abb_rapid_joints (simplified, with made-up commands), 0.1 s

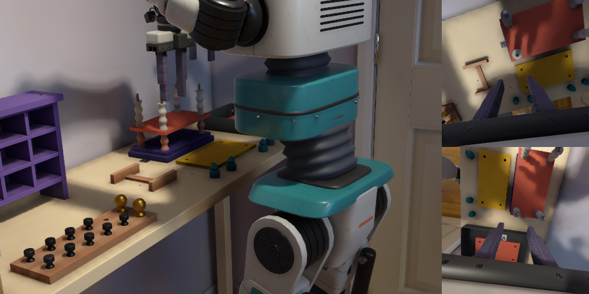R joints 96 38 -81 85 93 -102 -52, 521 -212 259, 1 1 -100, 99 17 1, 52. L joints 114 9 -112 93 113 -72 77, 431 -1 194, 2 0 -100, 3 -100 0, 52. Torso joints 395. Base. Camera -673 1049 510, 64 -71 -29, -75 -66 -4
T_ROB_R: MoveAbsJ [96.0,37.9,-81.2,84.6,93.3,-102.0,-52.4], v10, fine, tool0;
T_ROB_R: g_MoveTo 51.9;
T_ROB_L: MoveAbsJ [113.7,9.3,-112.1,93.0,112.5,-72.0,77.3], v10, fine, tool0;
T_ROB_L: g_MoveTo 51.9;
Set_torso [394.7];
Set_base [0.0,0.0,0.0];

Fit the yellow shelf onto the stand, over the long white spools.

T_ROB_R: MoveAbsJ [91.6,47.2,-81.5,98.9,93.2,-99.0,-47.6], v600, fine, tool0;
T_ROB_R: g_MoveTo 91.9;
T_ROB_L: MoveAbsJ [110.9,10.7,-112.8,100.1,107.6,-68.9,63.2], v300, fine, tool0;
T_ROB_L: g_MoveTo 91.9;
